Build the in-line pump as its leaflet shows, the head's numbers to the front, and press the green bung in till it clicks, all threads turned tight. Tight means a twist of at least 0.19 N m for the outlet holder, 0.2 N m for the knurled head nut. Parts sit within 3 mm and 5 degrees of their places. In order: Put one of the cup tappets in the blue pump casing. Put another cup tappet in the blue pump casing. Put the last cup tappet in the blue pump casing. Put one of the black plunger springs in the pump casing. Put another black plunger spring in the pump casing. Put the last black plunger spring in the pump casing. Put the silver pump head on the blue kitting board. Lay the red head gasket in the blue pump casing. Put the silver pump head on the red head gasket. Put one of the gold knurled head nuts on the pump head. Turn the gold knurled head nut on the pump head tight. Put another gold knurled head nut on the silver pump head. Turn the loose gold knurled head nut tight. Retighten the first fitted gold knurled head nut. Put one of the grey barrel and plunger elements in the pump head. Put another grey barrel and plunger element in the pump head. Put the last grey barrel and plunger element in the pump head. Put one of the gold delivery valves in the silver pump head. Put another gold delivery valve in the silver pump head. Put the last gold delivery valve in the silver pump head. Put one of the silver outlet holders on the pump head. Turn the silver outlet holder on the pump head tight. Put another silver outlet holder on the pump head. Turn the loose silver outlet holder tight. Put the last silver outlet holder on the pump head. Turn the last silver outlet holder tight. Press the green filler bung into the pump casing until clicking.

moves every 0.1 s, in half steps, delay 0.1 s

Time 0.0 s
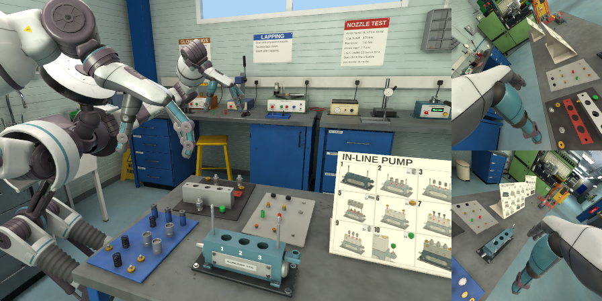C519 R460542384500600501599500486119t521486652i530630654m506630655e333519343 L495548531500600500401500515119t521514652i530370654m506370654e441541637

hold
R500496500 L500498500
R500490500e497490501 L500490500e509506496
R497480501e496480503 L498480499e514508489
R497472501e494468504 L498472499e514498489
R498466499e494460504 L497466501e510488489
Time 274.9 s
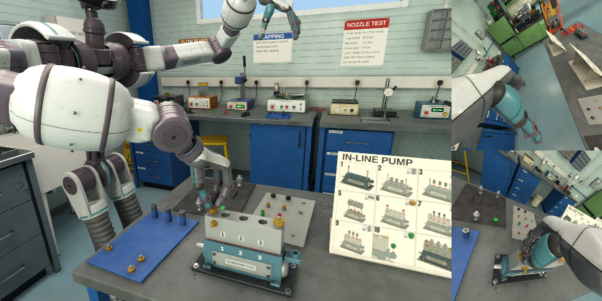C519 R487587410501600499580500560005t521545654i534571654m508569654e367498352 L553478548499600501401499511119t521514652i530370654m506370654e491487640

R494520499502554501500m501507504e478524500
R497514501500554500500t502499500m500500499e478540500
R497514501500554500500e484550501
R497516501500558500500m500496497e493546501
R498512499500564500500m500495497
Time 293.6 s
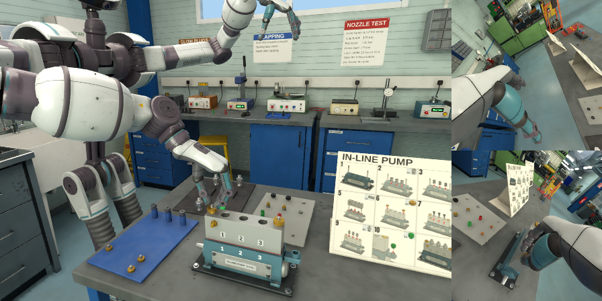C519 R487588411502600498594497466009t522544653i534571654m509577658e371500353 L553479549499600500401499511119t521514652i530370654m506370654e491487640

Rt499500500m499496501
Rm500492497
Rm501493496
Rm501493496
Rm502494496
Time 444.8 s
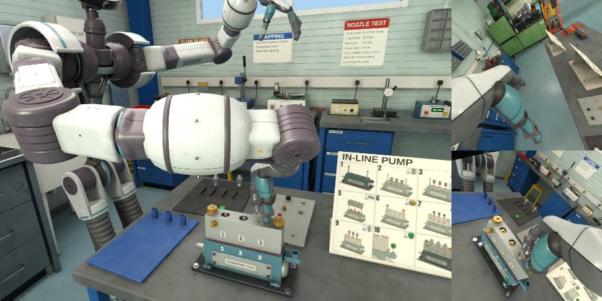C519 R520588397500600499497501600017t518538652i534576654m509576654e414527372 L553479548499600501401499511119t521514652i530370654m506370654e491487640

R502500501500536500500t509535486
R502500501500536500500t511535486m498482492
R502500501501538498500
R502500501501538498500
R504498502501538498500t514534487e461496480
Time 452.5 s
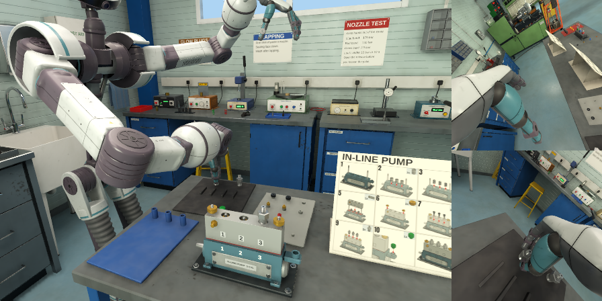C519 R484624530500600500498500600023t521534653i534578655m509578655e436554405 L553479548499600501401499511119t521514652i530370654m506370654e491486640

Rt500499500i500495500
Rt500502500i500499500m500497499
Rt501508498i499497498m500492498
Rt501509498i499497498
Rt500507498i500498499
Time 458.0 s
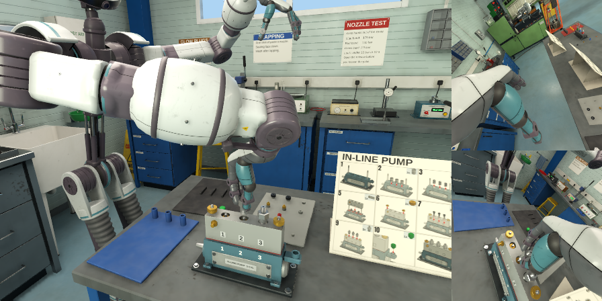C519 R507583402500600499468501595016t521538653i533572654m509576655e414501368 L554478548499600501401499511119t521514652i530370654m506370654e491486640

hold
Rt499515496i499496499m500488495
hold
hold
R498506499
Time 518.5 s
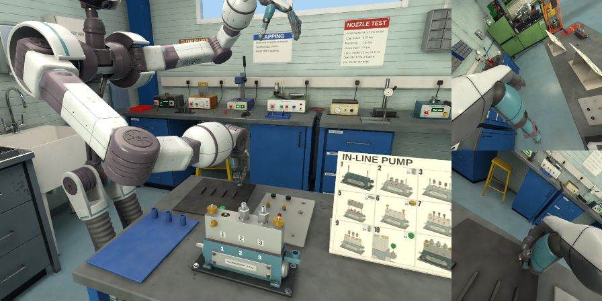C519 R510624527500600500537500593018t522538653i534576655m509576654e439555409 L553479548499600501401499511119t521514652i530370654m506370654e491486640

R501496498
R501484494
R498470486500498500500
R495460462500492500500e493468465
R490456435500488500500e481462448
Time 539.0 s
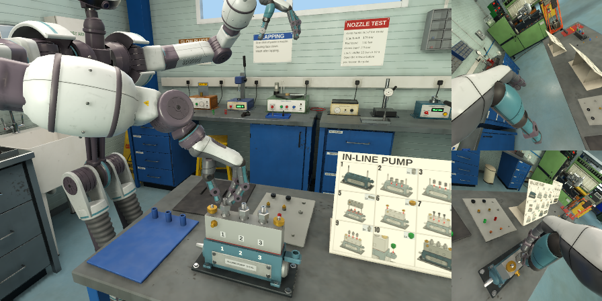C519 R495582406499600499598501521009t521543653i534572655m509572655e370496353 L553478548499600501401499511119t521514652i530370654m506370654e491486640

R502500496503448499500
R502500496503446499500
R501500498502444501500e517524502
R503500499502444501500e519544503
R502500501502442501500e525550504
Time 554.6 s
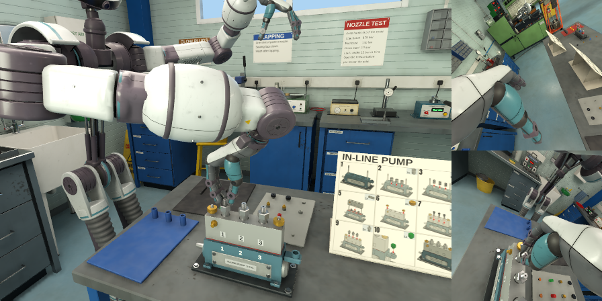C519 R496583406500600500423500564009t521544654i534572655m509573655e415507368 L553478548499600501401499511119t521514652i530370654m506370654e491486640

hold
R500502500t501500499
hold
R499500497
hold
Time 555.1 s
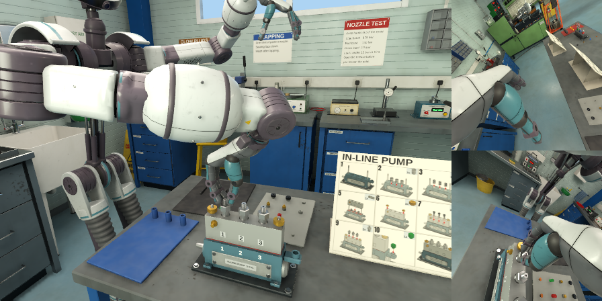C519 R496583406500600500423500564009t522544653i534572655m509573655e415507368 L553478548499600501401499511119t521514652i530370654m506370654e491487640

hold
R500502500
R500512500
R500520500500506500500e499504502
R500518500500542500500e473504487
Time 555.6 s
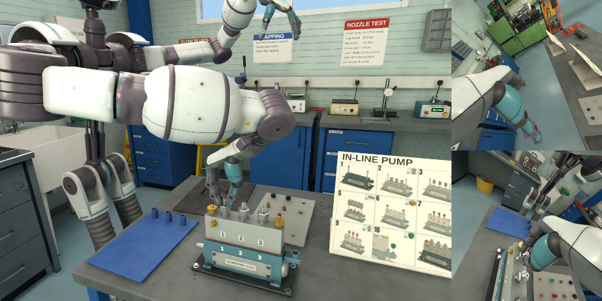C519 R496584406500600500424500565008t522544653i534572655m509571653e414507368 L553478548499600501401499511119t521514652i530370654m506370654e491486640

R499514497500582500500e439508469
R497514496500602500500e415510460
R498512495501606498500e402504459
R498514495501606498500m501505504e396500461
R497514496501604498500t499501501e396496466
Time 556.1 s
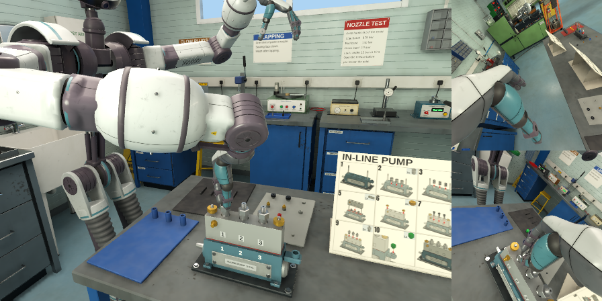C519 R496584406500600499502501600008t522543653i534573655m509569652e394507359 L553478548499600500401499511119t521514652i530370654m506370654e491486640

R497514496501596498500m501506505e404492472
R497514496501588498500t500502500m500507505e419486479
R497514496503580499500m500508505e434482485
R496516498503568499500e451482491
R498516499500560500500m501509506
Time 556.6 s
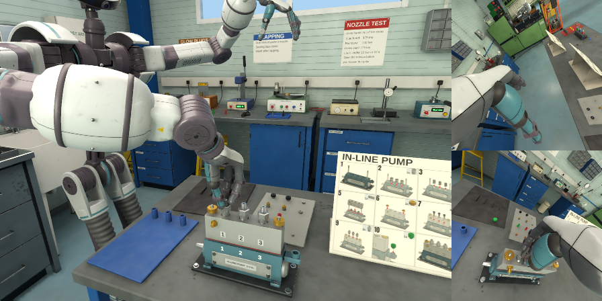C519 R496584406500600500571500570007t521543654i534573655m509569653e375502354 L553479548499600500401499511119t521514652i530370654m506370654e491487640

R498516499500558500500m501510506
R498516499502558501500t500502500
R498518499502556501500m501511506e479518498
R498518499500554500500t501503499m501511506e483534498
R496518498500556500500m501512506
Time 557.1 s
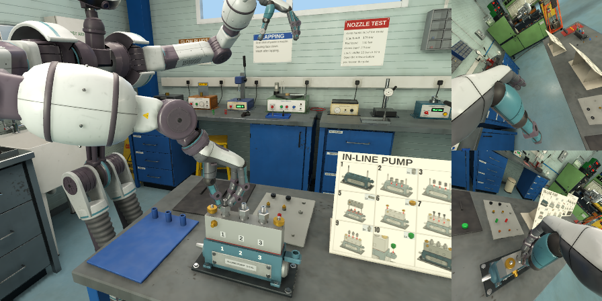C519 R496584406500600500597500525008t520543654i534573655m509570654e369503353 L553478548499600500401499511119t521514652i530370654m506370654e491486640

R498518499502562501500m501512506
R500518500501566503500m501512506
R500518500499570502500m500512505
R500520500500580500500t501502499m500513505e547522508
R500520500502590501500e569522515
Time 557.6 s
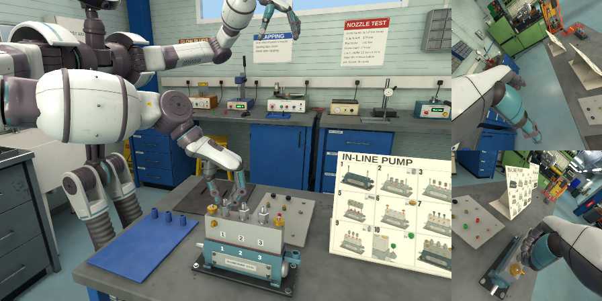C519 R495584406501600500595499470008t521544653i534573655m509571654e371507353 L553478548499600501401499511119t521514652i530370654m506370654e491487640

R501520498501598503500e588524520
R503520499501602503500e605528528
R503520499500604504500e608532534
R501518498500604504500e607538541
R500520500500606504500e604518543
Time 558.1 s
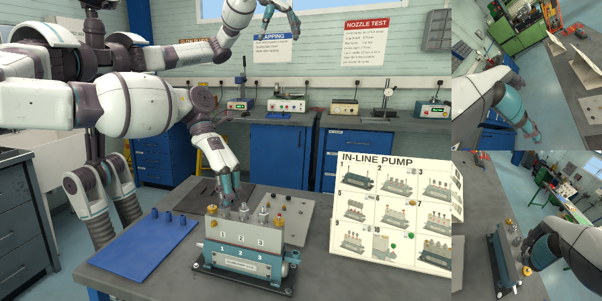C519 R496584407501600501525501403008t521544653i534573655m509573654e398514361 L553478548500600501401499511119t521514652i530370654m506370654e491486640

R500518500500602504500t501501500m501511506e600476541
R500508500498570504500e571456529
R498500499e532462512
R497498496499478502500e495458493
R497500496500436500500t499499501m501508504
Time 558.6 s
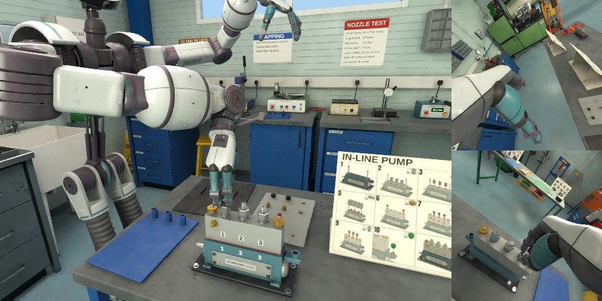C519 R496583407500600500482500402011t522545653i534573655m509579658e412505367 L554479548499600501401499511119t521514652i530370654m506370654e491487640

R496502496500414500500m500500499e435466469
R494502499502404501500m499491496
R497500501503398499500m499491496
R498504499501394498500t500501499m500494497
R499502497501396498500
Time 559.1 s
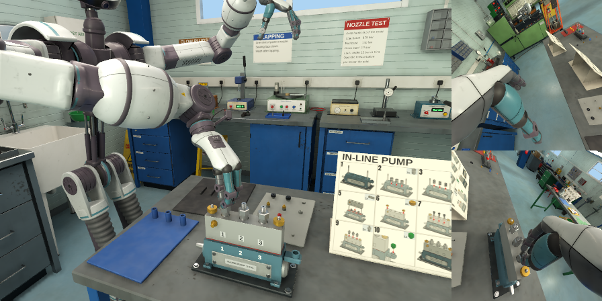C519 R496583407499600499565500424009t521543654i534573655m509573655e390499357 L553478548499600500401499511119t521514652i530370654m506370654e491486640

R499502497503400499500m500499499e400492476
R499502497504406497500
R499500497504418497500t500501500
R499502497504430497500e461486494
R501502498503434499500
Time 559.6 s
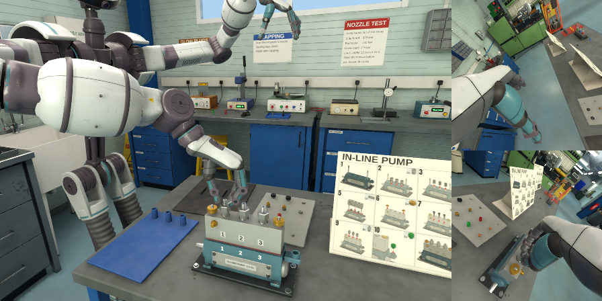C519 R495583406499600499599501488009t521543653i534573655m509572654e374498354 L553478548500600501401499511119t521514652i530370654m506370654e491486640

R501502498503440499500
R501500498503446499500
R501500498503448499500
R501502498502448501500
R501502498502446501500
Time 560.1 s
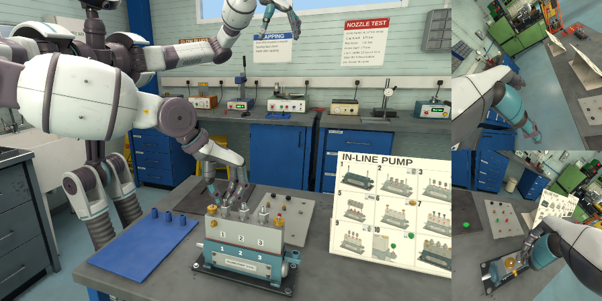C519 R495583406500600499590501544009t521543653i534573655m509572654e372495353 L553478548500600501401499511119t521514652i530370654m506370654e491486640

R503502499502444501500
R503500499502444501500
R502500501502442501500
R500500500502432501500
R500502500501420503500e564522514
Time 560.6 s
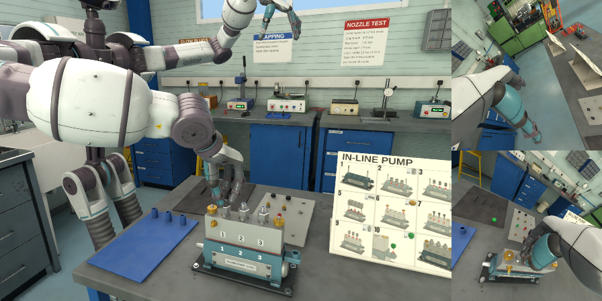C519 R496583406501600499553500585008t522544653i534573655m509572654e379501354 L553478548500600501401499511119t521514652i530370654m506370654e491487640

R504502502501410503500
R505500503501402503500e599514530
R504504502501396503500
R504500502499394502500e607502541
R501502503498396504500
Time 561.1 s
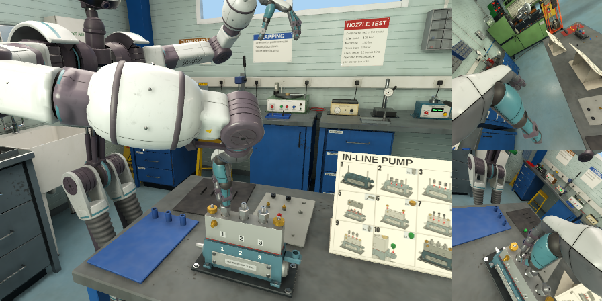C519 R496583406502600501466500594008t521544653i534573655m509572654e402504362 L554478548499600501401499511119t521514652i530370654m506370654e491486640

R501498503496398503500e595492543
R501500503496426503500
R502500501496466503500
R498500499498492504500
R498500499
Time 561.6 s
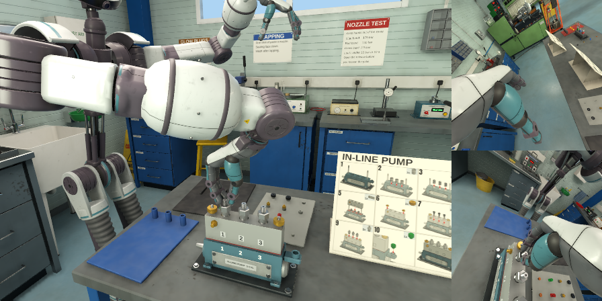C519 R496583406501600501423500564008t521544653i534573655m509572654e415503369 L554479548499600501401499511119t521514652i530370654m506370654e491486640

hold
R500510500
R500520500
R500518500500530500500
R501514498498572499500e448506474
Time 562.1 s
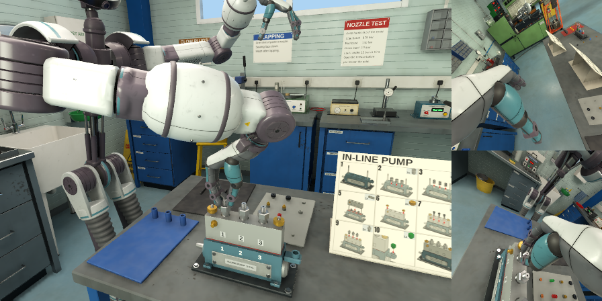C519 R496584406500600500429500570008t522543653i534573655m509570652e414505368 L553478548499600500401499511119t521514652i530370654m506370654e491486640

R499514497500598500500e423502461
R500512496500606500500m500504503e407502458
R500514496501606498500m500505504e397502459
R500512496501604498500e393496464
R497514496501600498500m500506505e401492470
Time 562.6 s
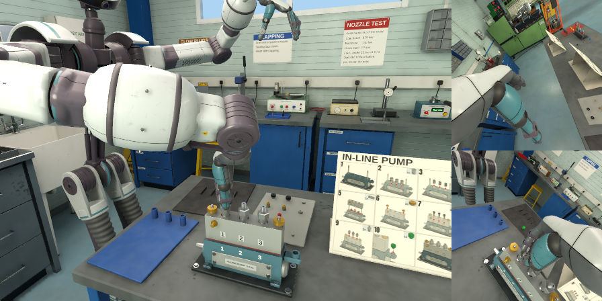C519 R496584406500600499505501600008t522543653i534573655m509569652e396504360 L553478548499600500401499511119t521514652i530370654m506370654e491487640

R499514497501592498500m501507505e415486477
R499514497503582499500e430482483
R499514497503570499500m501509506e447480489
R497516496501560498500t500502500e462480495
R497516496500556500500t500503499m501510506
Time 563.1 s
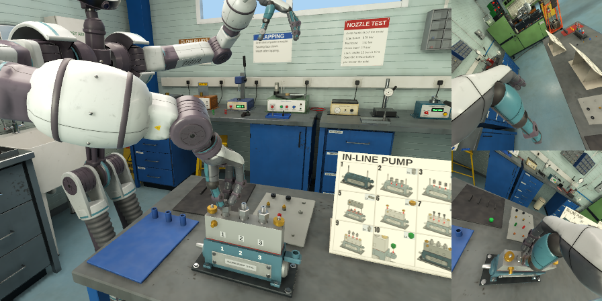C519 R496584406500600500573500569008t521542654i534573655m509569653e377499354 L553479548499600500401499511119t521514652i530370654m506370654e491487640

R498516499500554500500m501511506
R498518499502552501500m500511506
R498518499502552501500m500512506e486508497
R498518499502552501500
R498518499500556500500m501513507
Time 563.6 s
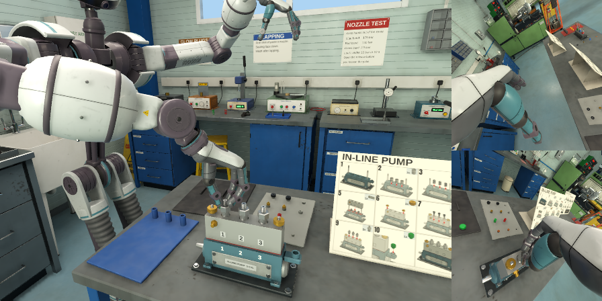C519 R496584406500600500598500522008t521543653i534573655m509570653e371496353 L553479548499600501401499511119t521514652i530370654m506370654e491486640

R498518499499560502500t501503500
R500518500501564503500m501514507
R501518498502570501500m501514506e534518504
R501520498502582501500e552518508
R501520498502592501500t501502499e573520515
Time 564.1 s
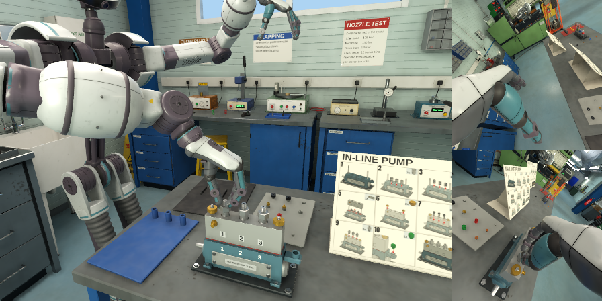C519 R495584407501600500591499460008t521544654i534573655m509571654e377500354 L553479548499600501401499511119t521514652i530370654m506370654e491487640

R501520498501598503500m501514506e592520522
R501520498501602503500e606522529
R501520498499604502500m501513505e610526535
R501520498500606504500e607532541
R501520498500606504500e599530543
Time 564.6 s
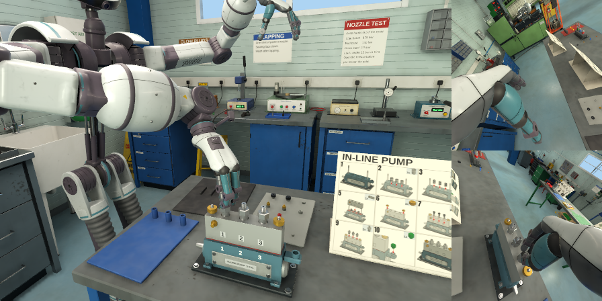C519 R496584407502600500521500402009t521544653i534573655m510574655e402505362 L553479548499600501401499511119t521514652i530370654m506370654e491487640

R498518499500598504500e590496543
R496508498500562504500m500510505e557470529
R496498498t501501500e525470513
R494498499m499508504e505484503
Rm499495498
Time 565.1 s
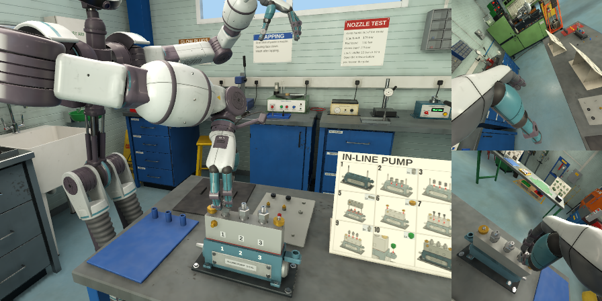C519 R496584406500600500475500403013t522544653i534573655m510583659e414501368 L554479548499600501401499511119t521514652i530370654m506370654e491486640

Rt500501500m500490496
Rm500491496
hold
Rt499501500m500498499
R501504498
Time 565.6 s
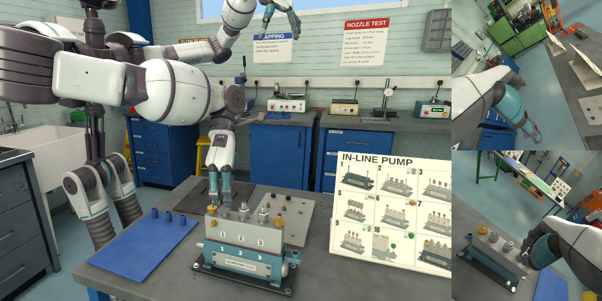C519 R496583407500600500475500403008t522544653i534573655m509573655e414500368 L553478548500600501401499511119t521514652i530370654m506370654e491486640

hold
Rt500500499
R500504500
hold
hold
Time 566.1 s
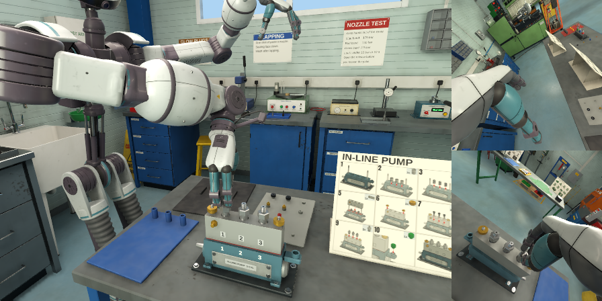C519 R496584406500600500475500403009t521544653i534573655m509573655e414501368 L553478548499600501401499511119t521514652i530370654m506370654e491486640

R499504497500456500500t499496500i500504500m500504500
R499506497500412500500t499492500i500507500m500507500e436476468
R496504498501394498500t500490501i500510500m500510500
R498502499501390498500t500491500i500509500m500511500e400478459
R498504499501390498500m500506500
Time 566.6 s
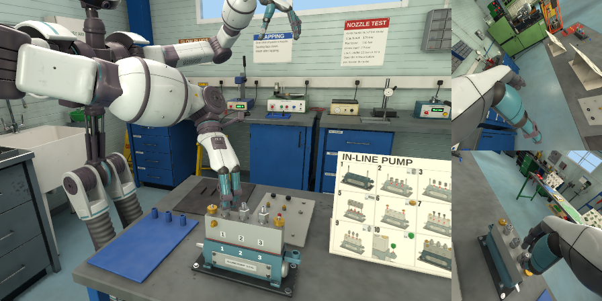C519 R496584406499600500535500406026t521535653i534581655m509581655e403497363 L553478548500600500401499511119t521514652i530370654m506370654e491486640

R500500500503392499500e390488465
R500500500503398499500
R502500501504404497500e413490481
R501498498504416497500
R501498503504430497500
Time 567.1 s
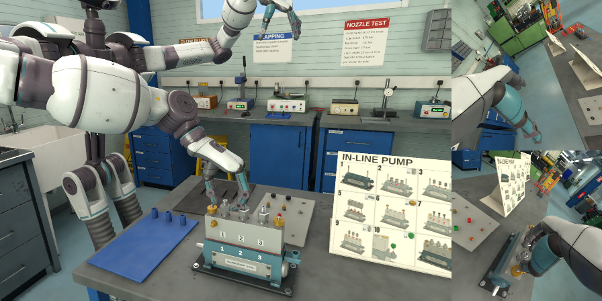C519 R496584405499600498596501473032t521531653i534585655m508583654e379493355 L553478548500600500401499511119t521514652i530370654m506370654e491487640

R503504508504436500500e481480497
R503506508504440500500m502504501e495466502
R505508503504444502500m502505501
R505504498502450501500m501503501
R501500498502452501500m499500500
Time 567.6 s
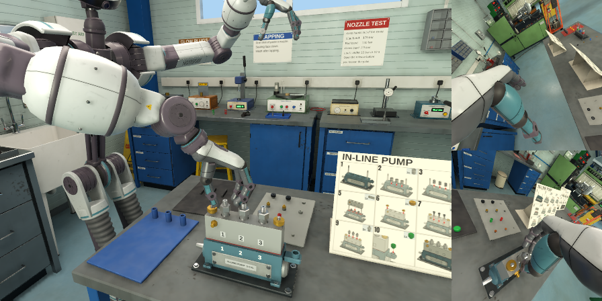C519 R496585406500600499596501528034t521531653i534585655m510586655e374487354 L554479548499600500401499511119t521514652i530370654m506370654e491486640

R498498499502452501500e502528496
R500498500502450501500e500554496
R500502500502446501500m500499500e505568498
R504496497502440501500e514564503
R501502498502438501500
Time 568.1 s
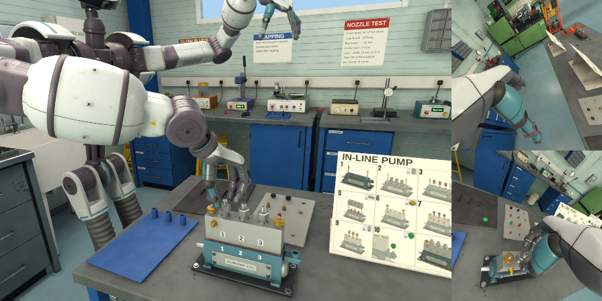C519 R496584406501600499573500569034t521531653i534585655m509586655e375496354 L553478548500600500401500511119t521514652i530370654m506370654e491486640

R500504500502428501500
R502500501501414503500
R501500503501404503500e593518524
R503500504501398503500
R504502502498418504500
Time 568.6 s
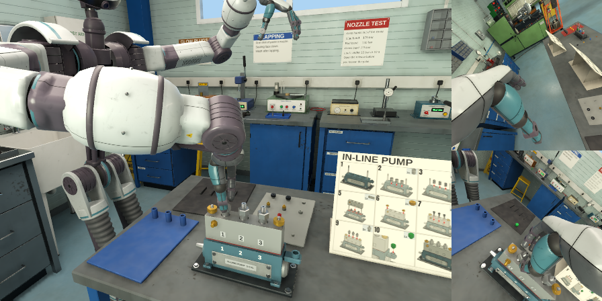C519 R496584406502600501495499600034t521531653i534585655m509585655e394506359 L553478548499600501401499511119t521514652i530370654m506370654e491486640

R502512501498458504500
R500520500e522502509
R498522499
R498516499
R498510499499500502500
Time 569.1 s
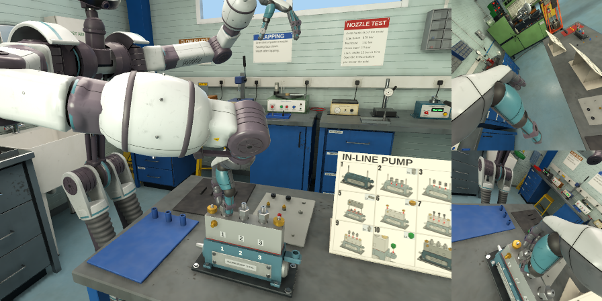C519 R496588406501600500476500597034t521531653i534585655m509585655e401507362 L553478548500600501401499511119t521514652i530370654m506370654e491486640

R502502501
hold
R500502500
hold
hold
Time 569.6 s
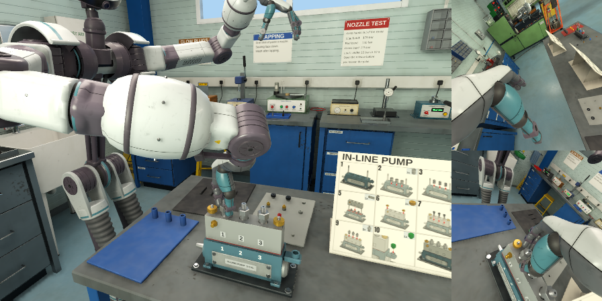C519 R496589406500600500476500597034t521531653i533585655m509585655e401508362 L554479548499600501401499511119t521514652i530370654m506370654e491486640

R498498499
R498496499
R498498499
hold
hold
R500500500i500498500m500498500
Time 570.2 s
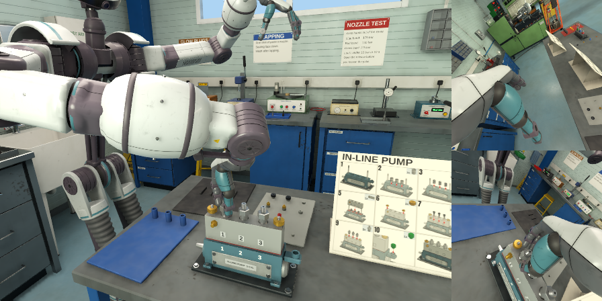C519 R496588406500600500476500597034t521531653i533585655m509585655e401508362 L553478548499600501401499511119t521514652i530370654m506370654e491486640

R500498500t501504501i500495500m500495500
R500500500t501507501i500492500m500492500
Rt500510500i500490500m500490500
Rt500505500i500494500m500494500
R501502498500502500500t500506498i500496498m500497498
R499502497500516500500t502520493i499491496m499492495
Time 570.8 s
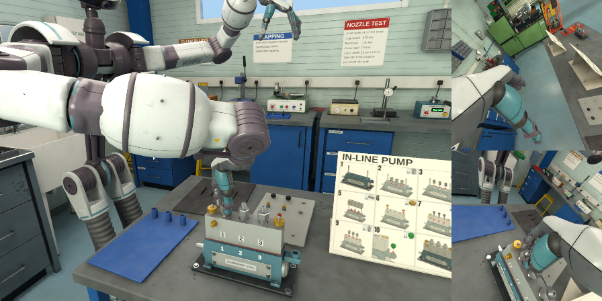C519 R496588406500600500477500597020t522537654i534577655m509577655e401508362 L553479548499600501401499511119t521514652i530370654m506370654e491486640

R499502497500528500500t503533487i498485494m499486492
R498500499500534500500t504532488i497484495m499485494e466494487
R499500502501536498500t505534487i496482494m499484494
R499500502501536498500t506531488i496484494m499486494
R500500500501536498500i496483494
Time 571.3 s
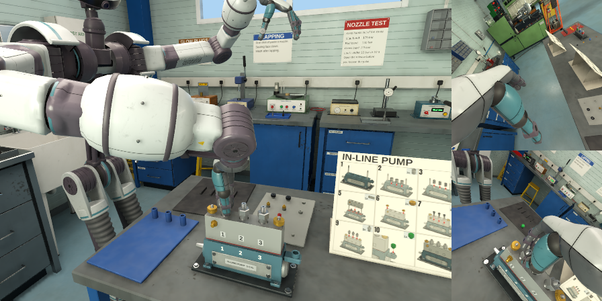C519 R496588406500600500504500600015t518540652i534576654m508575654e394507359 L553478548499600501401499511119t521514652i530370654m506370654e491486640

R502500501500536500500t509534486m500485493
R502500501500538500500e465488489
R502500501499538497500t510534486
R502500501499536497500
R502500501501536498500
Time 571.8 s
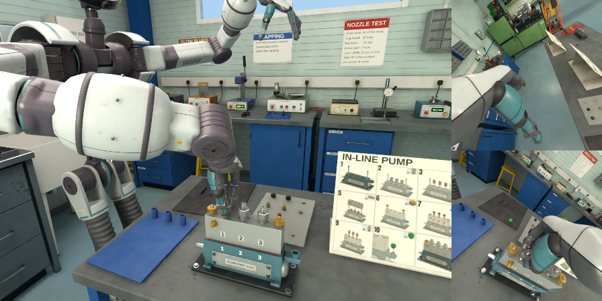C519 R496588406500600500540500592015t517540652i534576654m509575653e384506356 L553478548499600501401499511119t521514652i530370654m506370654e491486640

R502500501501536498500
R499500502500536500500t511533486i497482493m498487494e472484493
R499500502500538500500
R499500502498538499500t513532487
R501500503498536499500
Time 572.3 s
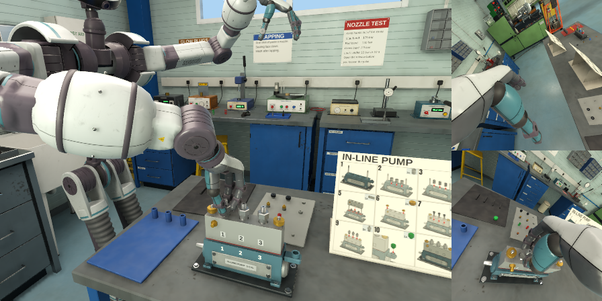C519 R496588406499600500568500573013t515541652i534576654m508573653e377502354 L553479548499600501401499511119t521514652i530370654m506370654e491487640

R501500503501536498500t515532487
R501500503501536498500e483480498
R501500503498524499500
Rt517532487m500488494
hold
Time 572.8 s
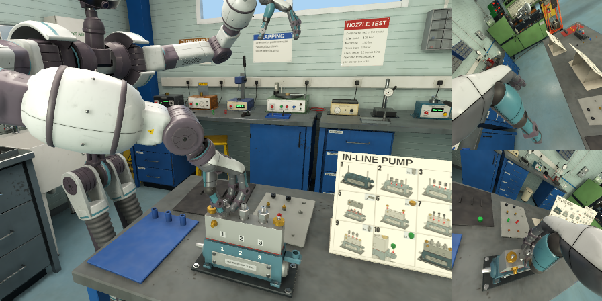C519 R496589406500600500583500556013t515541652i534575654m508574653e374499354 L553478548499600501401499511119t521514652i530370654m506370654e491486640

hold
Rt514524492i497487496m500491496
R501498503t505508498i499496499m500497499
Rt500499500i500501500m499500500
Rm500501500
Rt501500500i500501500
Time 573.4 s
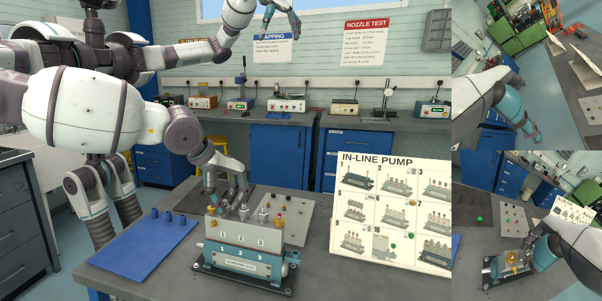C519 R496588406500600500583500556015t514539652i534576654m508574653e374499354 L553479548499600501401499511119t521514652i530370654m506370654e491486640

R500500500500496500500i500501500m500501500
R498500499500476500500t502499500i500503500m500503500e504526500
R498502499500452500500t504494500i500507500m500507500e512552504
R500504500500442500500t506491500i500508500m501508500e521564506
R503498499500432500500t505494501i500505500m501506501e537568512
